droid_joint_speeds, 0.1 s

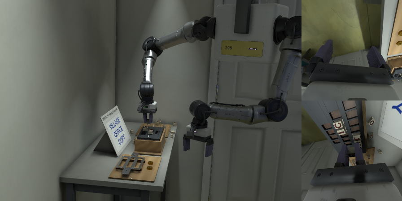R joints -27 74 -26 112 53 -55 9, 197 -466 135, -11 1 -99, 43 -90 -5, 19. L joints 22 -1 -42 80 14 -96 41, 448 -2 138, 0 0 -100, 0 -100 0, 94. Torso joints 596. Base. Camera 1644 666 612, -78 -60 -19, -62 79 3

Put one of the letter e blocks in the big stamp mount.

[0.68, -0.52, -0.19, -0.07, -0.11, -0.71, -0.19, 1.00, 0.00, 0.00, 0.00, 0.00, 0.00, 0.00, 0.00, 0.00, 0.000, 0.000, 0.000, 0.00]
